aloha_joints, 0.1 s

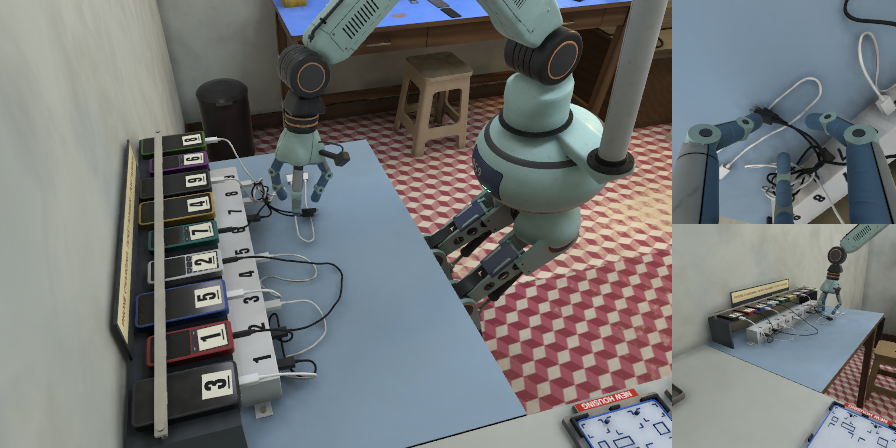R joints -13 30 89 5 43 -5, 540 155 53, 11 12 -99, 96 24 14, 56, tips 0 -36 147, 31 18 146, -32 18 147. Torso joints 203. Base. Camera 659 923 672, -18 -73 -66, -97 25 0
[-0.230, 0.525, 1.550, 0.082, 0.757, -0.086, 0.40, 0.000, -0.036, 0.147, 0.031, 0.018, 0.146, -0.032, 0.018, 0.147, 0.203, 0.000, 0.000, 0.000]

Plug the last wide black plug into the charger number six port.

[-0.203, 0.551, 1.515, 0.168, 0.824, -0.281, 0.40, 0.000, -0.036, 0.147, 0.031, 0.018, 0.146, -0.032, 0.018, 0.147, 0.203, 0.000, 0.000, 0.000]
